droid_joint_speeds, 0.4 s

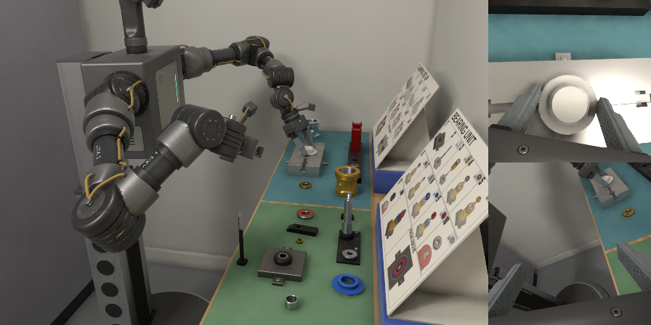R joints 33 64 -8 131 -66 37 -92, 371 -232 244, -3 91 -42, 95 -10 -28, 110. L joints 95 47 -111 117 -50 -25 -50, 557 253 57, 46 -19 -87, -38 -92 0, 67. Torso joints 738. Base. Camera 527 -1235 608, -13 92 -37, 99 12 -4

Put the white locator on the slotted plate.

[0.00, 0.00, 0.00, 0.00, 0.00, 0.00, 0.00, 0.00, 0.00, 0.00, 0.00, 0.00, 0.00, 0.00, 0.00, 0.29, 0.000, 0.000, 0.000, 0.000]
